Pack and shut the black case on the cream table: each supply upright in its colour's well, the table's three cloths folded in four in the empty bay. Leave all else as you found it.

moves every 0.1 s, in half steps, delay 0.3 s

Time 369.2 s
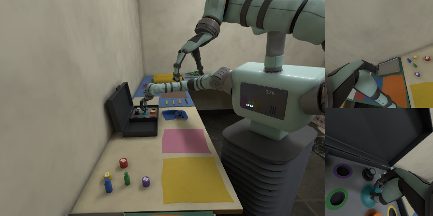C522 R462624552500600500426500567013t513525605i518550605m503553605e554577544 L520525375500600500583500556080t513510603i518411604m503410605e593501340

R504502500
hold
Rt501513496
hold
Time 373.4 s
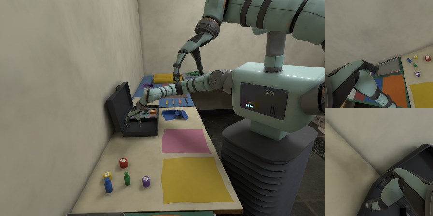C522 R455614466500600501400500506051t513507605i518571605m504571605e526577525 L520525375500600500583500556080t513510603i518411604m503410605e593501340

R494496396498476500500
R494494396500476500500
R494496398500476500500
R494498398498476502500
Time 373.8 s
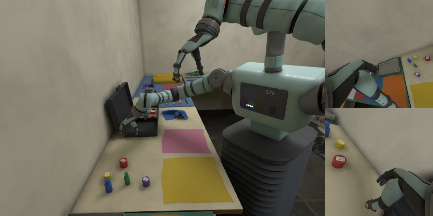C522 R453614443500600501401500488051t513507605i518571605m504571605e517582510 L520525375500600500583500556080t513510603i518411604m503410605e593501340

R494508402498476502500
R495524414498480500500
R498548446498488500500
R501562480
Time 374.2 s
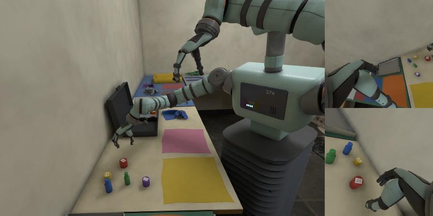C522 R452614423500600501404501473051t513507605i518571605m504571605e511585492 L520525375500600500583500556080t513510603i518411604m503410605e593501340

R504552500
R504532504500500502500
R502512502
hold
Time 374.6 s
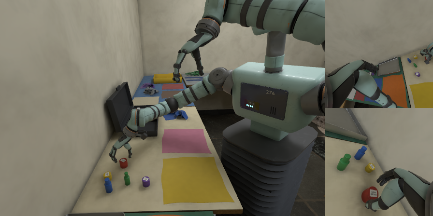C522 R451626410501600500407501463051t513507605i518571605m504571605e511589482 L520525375500600500583500556080t513510603i518411604m503410605e593501340

hold
hold
Rt500503500i500497500m500497500
Rt500505500i500494500m500495500
